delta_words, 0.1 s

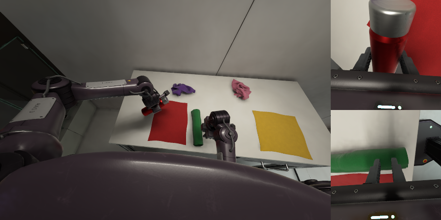R 235 657 217, 0 100 1, -9 1 -100, 22. L -66 629 391, 1 92 39, 45 34 -82, 55. Base. Head 5 60. Camera 1639, 0 87 50, 100 0 0

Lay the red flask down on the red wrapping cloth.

R right 0 L right 22 down 5 near 13 tipnear 5 cw 5 tipleft 5 close 7 B500500500 E501500
